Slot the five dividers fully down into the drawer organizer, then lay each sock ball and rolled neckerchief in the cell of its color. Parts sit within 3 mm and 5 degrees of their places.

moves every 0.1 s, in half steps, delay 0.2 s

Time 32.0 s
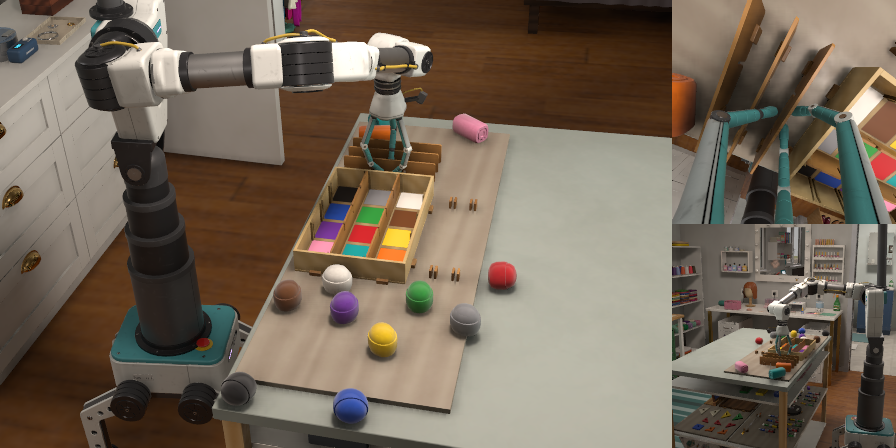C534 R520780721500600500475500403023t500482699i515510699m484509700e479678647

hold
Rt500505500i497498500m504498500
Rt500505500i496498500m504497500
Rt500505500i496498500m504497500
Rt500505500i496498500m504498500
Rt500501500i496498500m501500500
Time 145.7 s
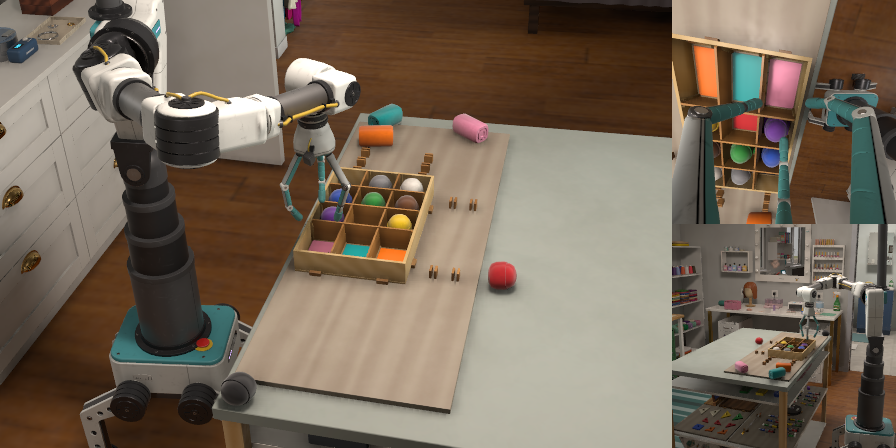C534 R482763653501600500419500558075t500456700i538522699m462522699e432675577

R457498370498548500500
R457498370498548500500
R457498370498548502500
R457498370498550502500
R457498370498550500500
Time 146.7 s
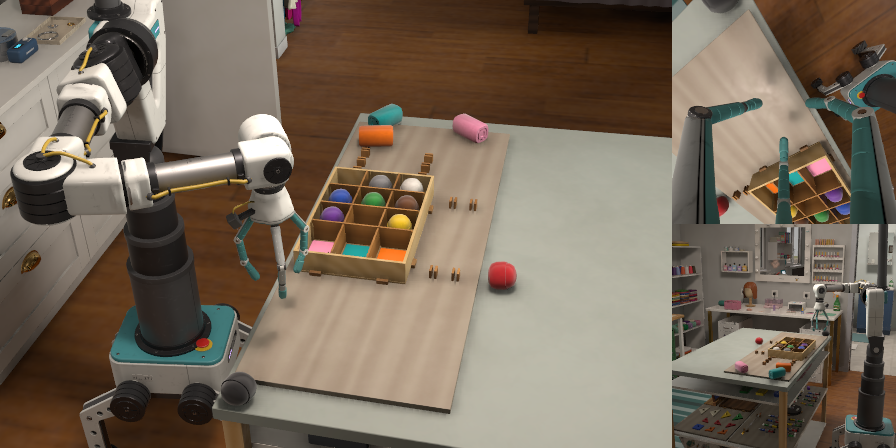C534 R463763593500600501481499598075t500456700i538522699m462522699e378688564

R457498370498548502500
R459498372498548500500
R459502376498546500500
R462510384498542500500
R467522399498538500500
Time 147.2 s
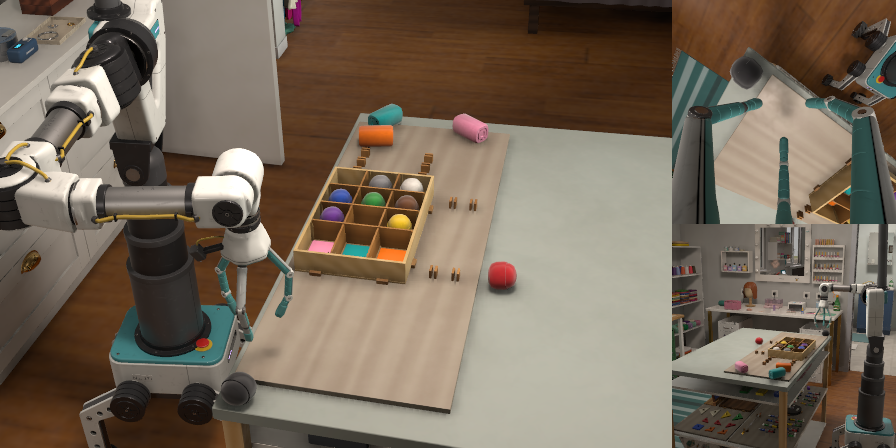C534 R455763567500600501514499599075t500456700i538522699m462522699e364691566

R476536432498526500500
R485540465498514500500
R493530489
R498514500
R500502502
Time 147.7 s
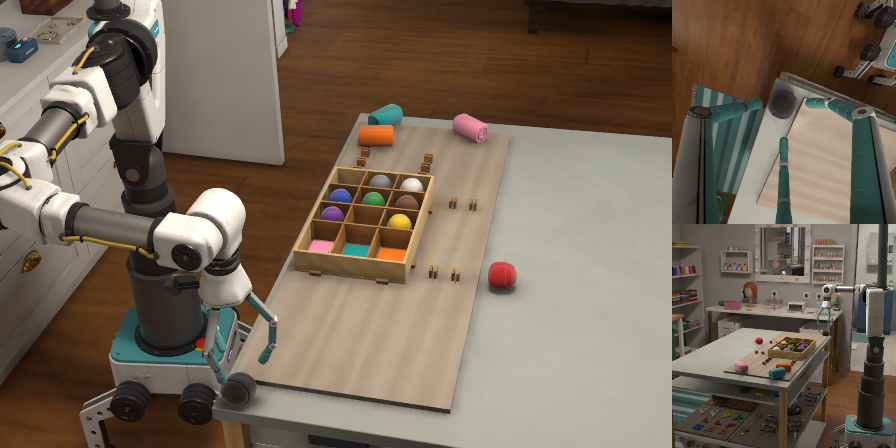C534 R448768546500600501540499592075t500456700i538522699m462522699e360691567

hold
hold
R498510502500498500500
R498522502500496500500
R498536502500496500500
R498542502
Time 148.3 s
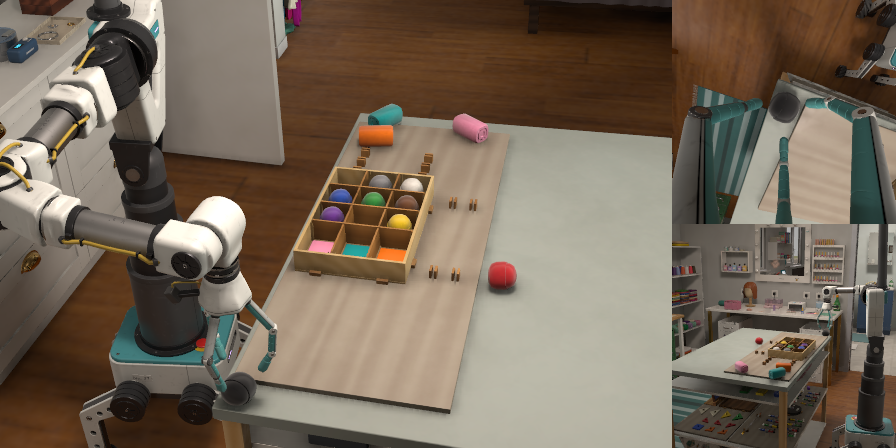C534 R447772545500600500541500591075t500456700i538522699m462522699e361691567

R498542502
R498536502
R498522504
hold
hold
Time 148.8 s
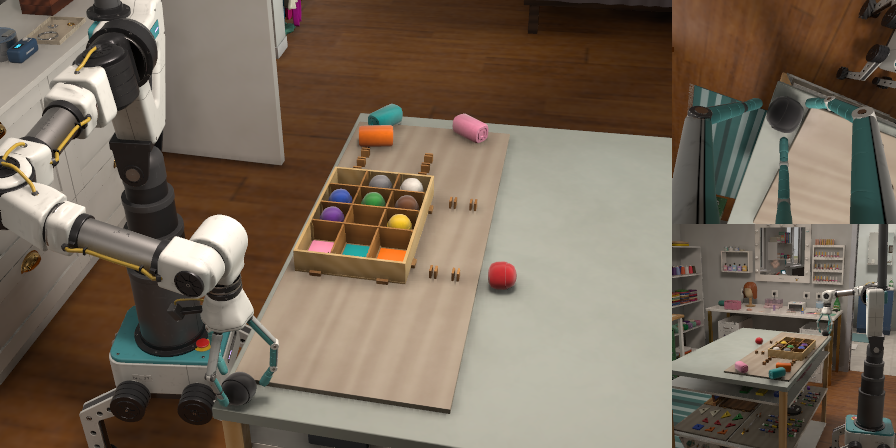C534 R447781544500600500539500592075t500456700i538522699m462522699e362690566

R498498502
hold
hold
Rt500505500i496498500m504498500
hold
Rt500505500i496498500m504498500
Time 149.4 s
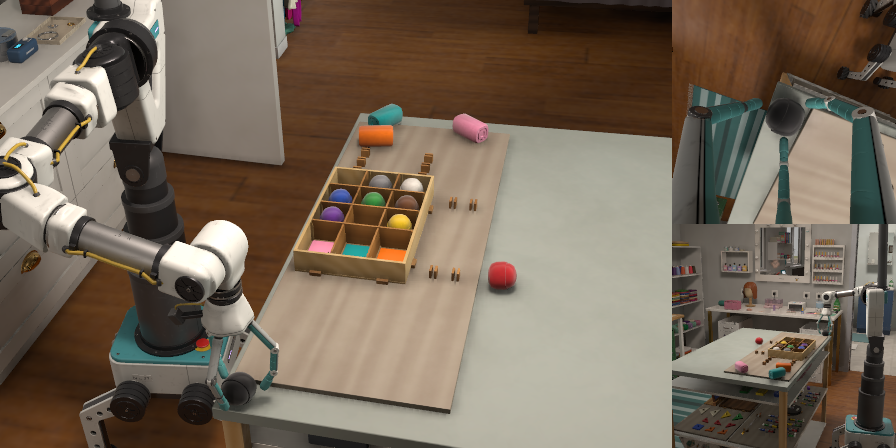C534 R447782544500600500539500592075t500456700i538522699m462522699e362690566

Rt500505500i496498500m504498500
Rt500505500i496498500m504498500
Rt500505500i496498500m504498500
Rt500505500i496497500m504498500
Rt500505500i500499500m501500500
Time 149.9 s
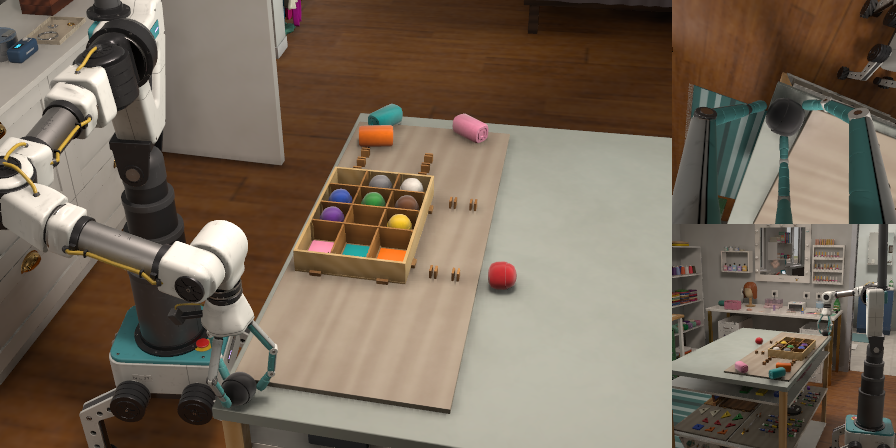C534 R447782544500600500539500592061t500464700i532519699m468519699e362690566

Rt500501500
Rt500504499i494497499m506496499
Rt500506498i489494498m510493498
hold
R500496504t500507499i490495498m510495498
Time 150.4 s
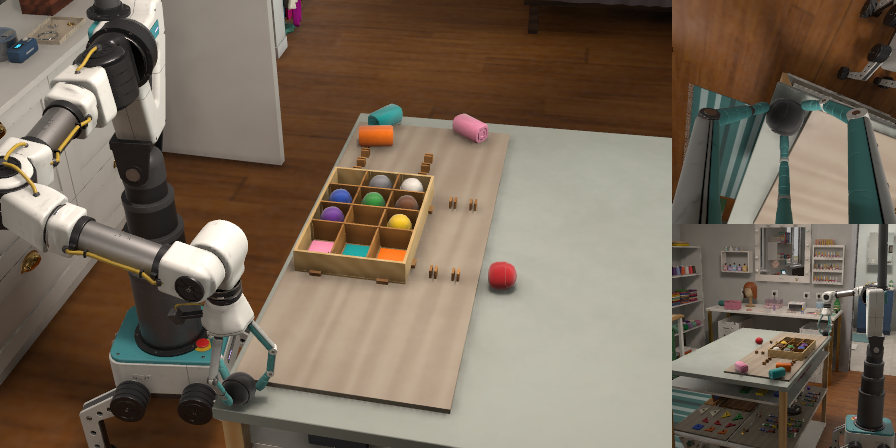C534 R447782544500600500539500592056t500469699i531518699m469518700e362690566

R500494504
R500490504
R498486502
R498476502
R498462502
R499438506496498502500
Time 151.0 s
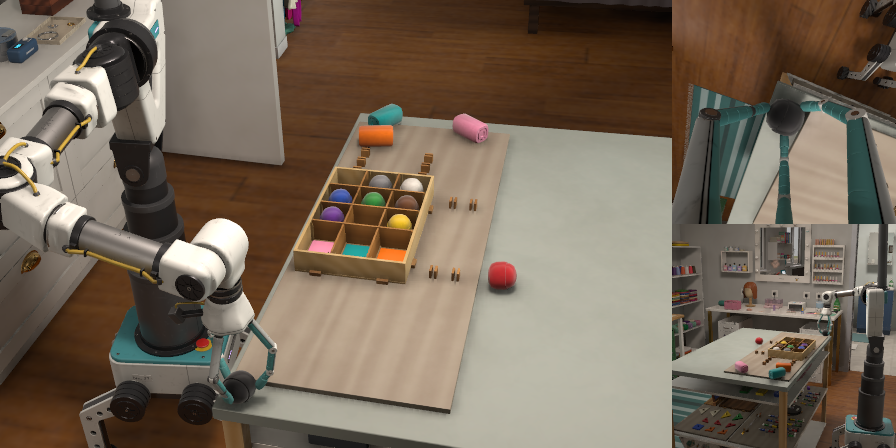C534 R447781545500600500539500592053t500470699i529517699m471518699e362690566

R503410510492498503500e500500500
R515404533473492512500e518498496
R531422565444482521500
R546452590417474529500
R553480603401470532500
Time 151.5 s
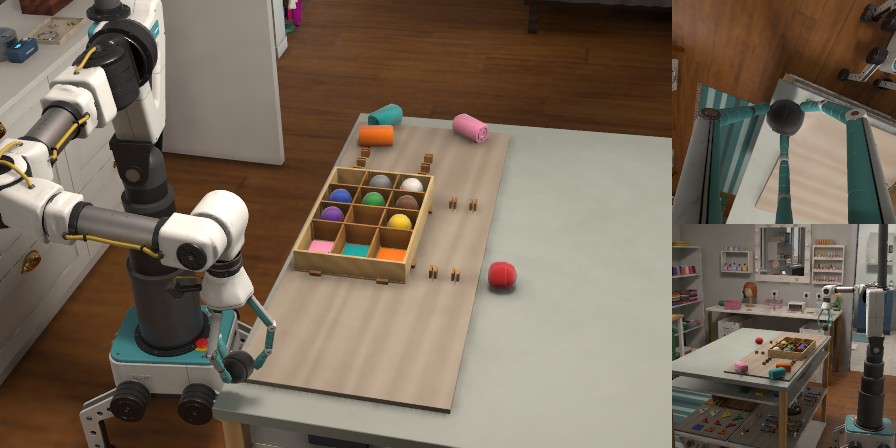C534 R448768546498600495538506592053t500470699i529517699m471517699e362690566

R548494593408474524500
R536502571431480514500
R522504550451486506500
R515508537463490505500i492494498m507494498e584502509
R513512535467490505500e589490516
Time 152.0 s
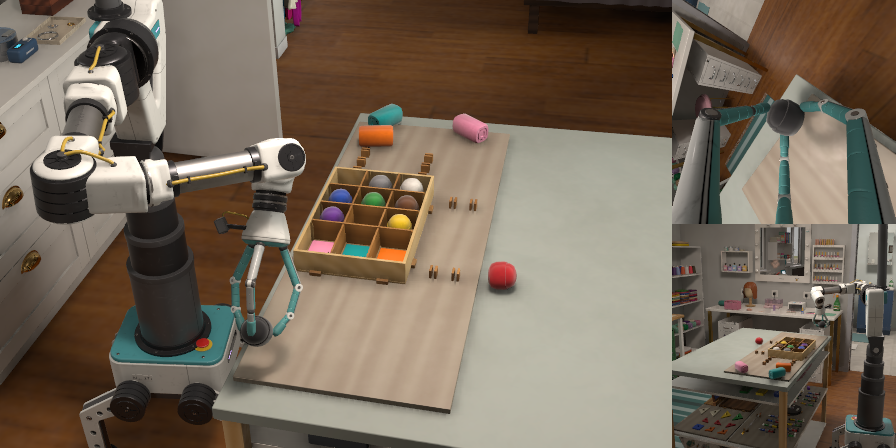C534 R456762559486579440516561577052t500470699i529517699m471518699e390688564

R515512535467490507500e604470523
R517522540461488507500e639454542
R516538542453488506500e679452570
R517554538455488504500e679478586
R510564525470492501500e627514569
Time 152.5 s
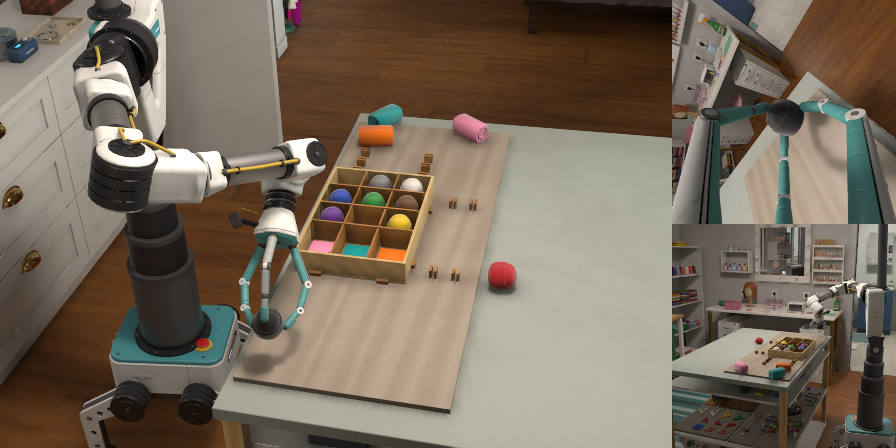C534 R461763566490558420507581558052t500470699i529517699m471517699e413684568

R501566512e569532542
R496562504
R496548500
R498528502
hold
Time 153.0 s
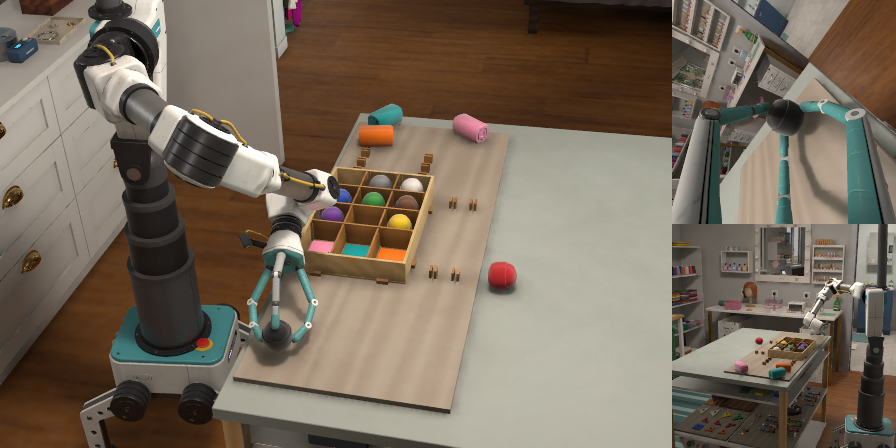C534 R464775571494537407502593537052t500470699i529517699m471517699e439685581

hold
hold
Rt500505499i494496499m506496499
Rt500502500i498499500m502499500
Rt500499500i500501500m500501500
Rt500499500i501501500m499501500
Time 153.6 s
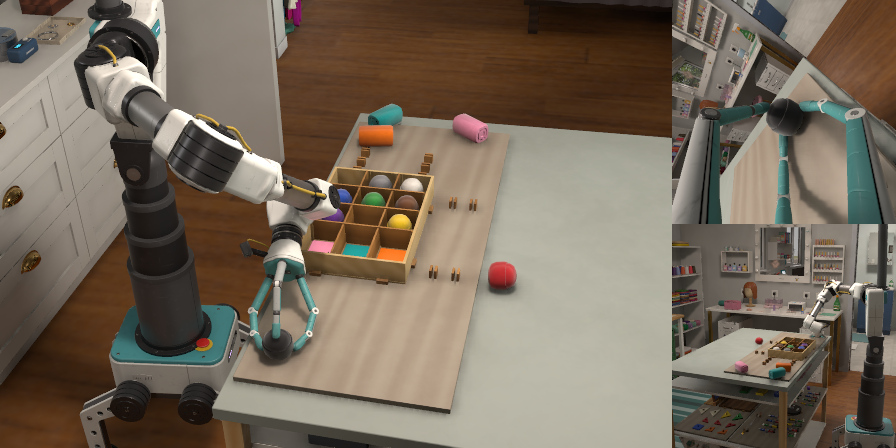C534 R464779571494538408502593538052t500469699i529516699m471516699e440687582

Rt500498500i501501500m499501500
Rt500498500i502501500m498501500
Rt500494500i504503500m496503500
Rt500491500i506504500m494504500
hold
Ri502502500m498502500
hold
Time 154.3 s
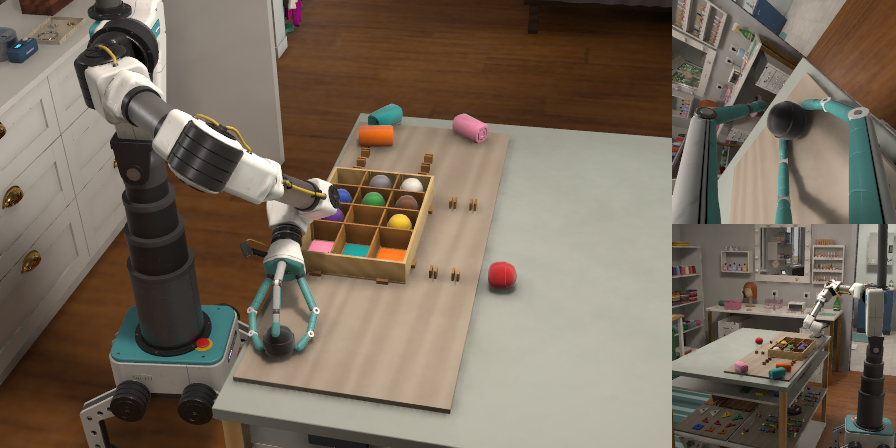C534 R464779571494538408502593538066t500461700i534519699m465519699e440687582

R499492514
R499484530
R502472546504498500500
R501460552514498499500
R499446530536496499500
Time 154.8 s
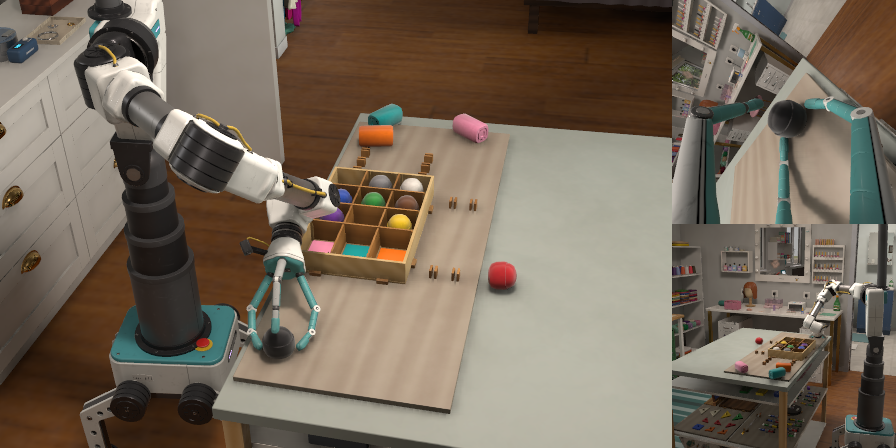C534 R464778572494538408502593538072t500458700i536521699m463521699e441687583

R496434504558494499500
R494434479574492498500
R493444467581490497500
R495458461584488499500
R498476456590488500500
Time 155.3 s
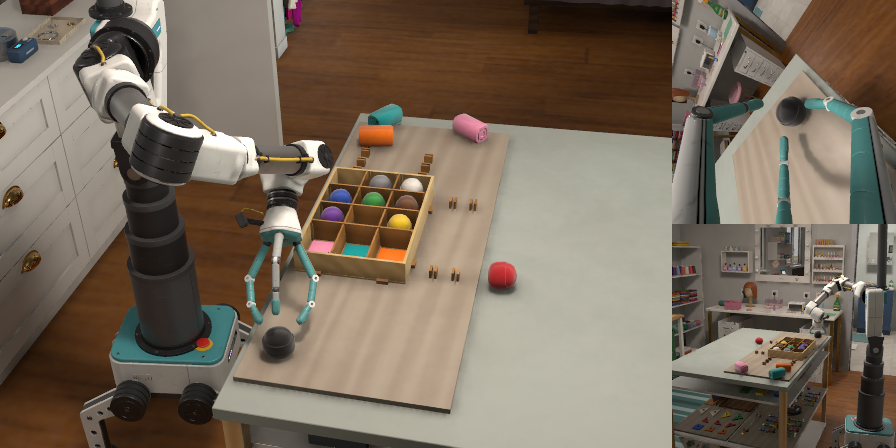C534 R464769578497563423501577563072t500458700i536521699m463521699e421678572

R499494448598486502500
R500506448590486502500
R502510456572488500500
R500506472546492500500
hold
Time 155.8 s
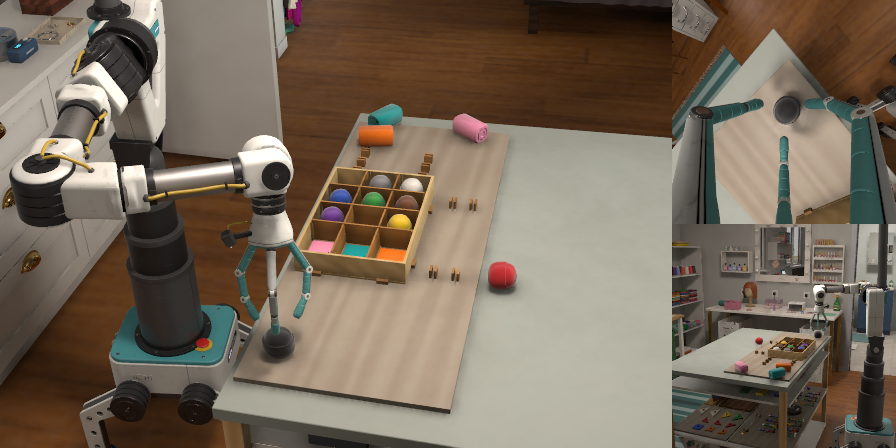C534 R464768571500598480493520598072t500458700i536521699m463521699e378690564

hold
hold
hold
hold
R499508510500504500500t500504500i497498500m503498500
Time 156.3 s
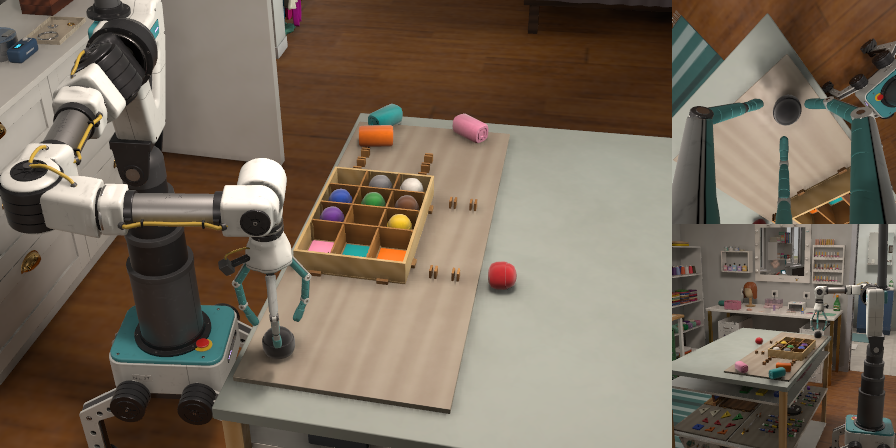C534 R464769569500600500490500600072t500458700i536521699m463521699e374691564

R498518518500506500500t500510500i492495500m508495500
R499528516500506500500t500502500i497498500m503498500
R499530510t500507499i491495499m509495499
R498522504t500504500i498499500m503499500
Ri496498500m504498500
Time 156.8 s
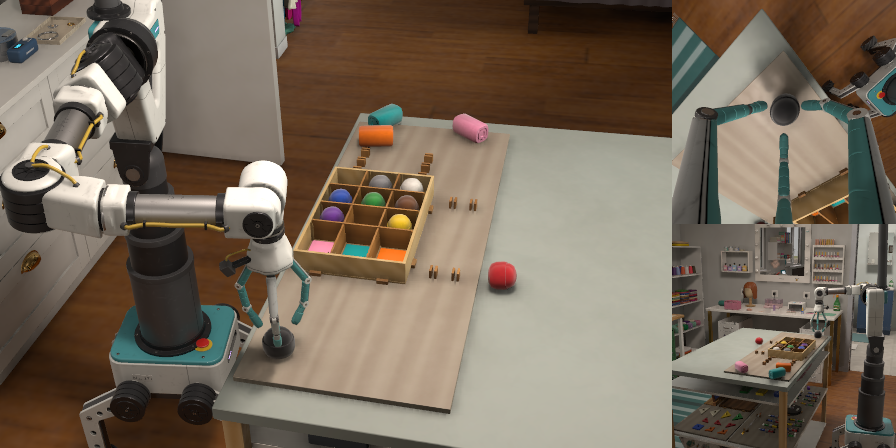C534 R464772571500600500493500600059t500465700i531518699m469518699e375691564

R498502502t500502500i497498500m503498500
Rt500507498i490494498m509494498
Rt500501500i500500501m500499500
Ri502501501m498501501
Rt500497501i503502501m497503501
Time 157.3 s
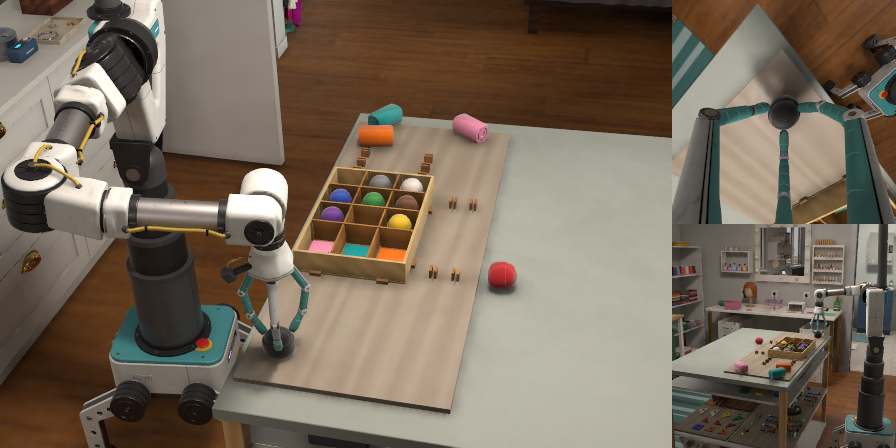C534 R464775571500600500493500600048t500469699i526515699m474515699e375691564

hold
Rt500505500i495497500m504498500
Rt500505500i495497500
Rt500505500i495497500
Rt500502499i497498499m503498499
Rt500506498i491495497m508495497
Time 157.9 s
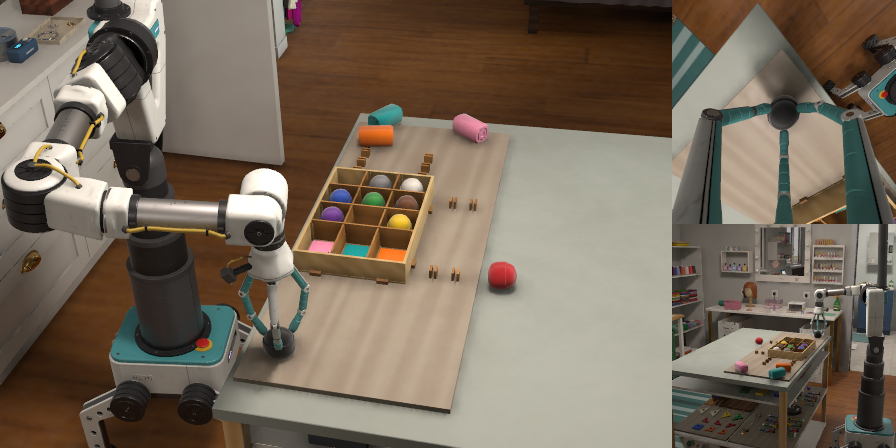C534 R464775571500600500493500600044t500472700i525514700m475515700e375691564

Rt500510497i486492495m513492496
Rt500511497i485492495m514492496
R498494504i486492496
R498490504i487492496
R500486504
R500480502
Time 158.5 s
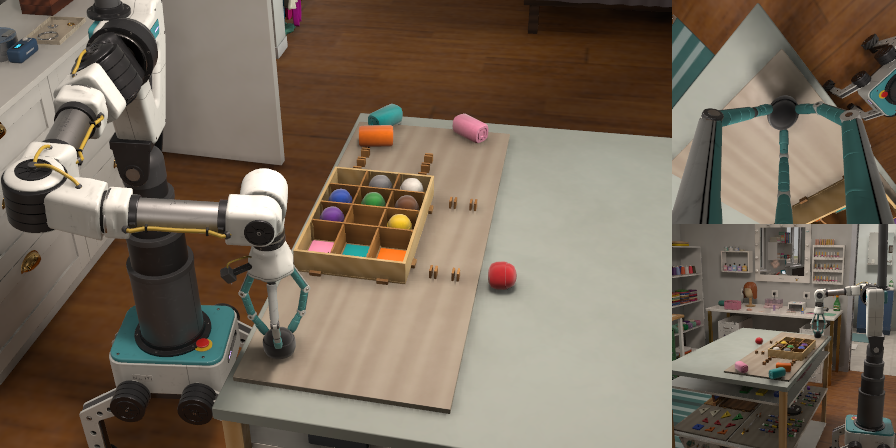C534 R464775571500600500493500600039t500474699i522513699m477513699e375691564

R498464502
R499444508
R502416520500496500500
R508408543498488500500
R517426578498478500500
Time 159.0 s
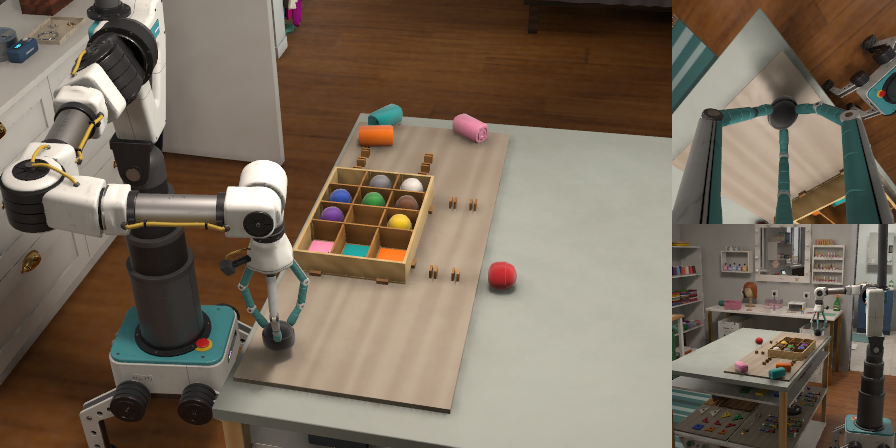C534 R464770571500600500493500600038t500475698i522513699m478513699e375691564

R525456609500470500500
R527480627500466502500
R531490633500464500500i488491496m513494496
R530494635500464500500
R528498635502464500500
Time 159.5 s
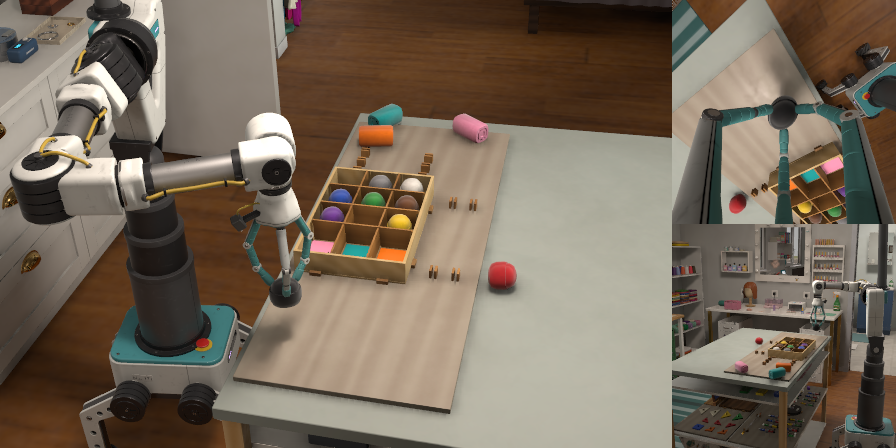C534 R468757587500600499478501597038t500475698i522513699m478513699e382687564

R528498635502464500500
R528498635502464500500i487493496m511492497e596448522
R531496633502464500500e602440529
R529496633500464500500
R529498633500464500500
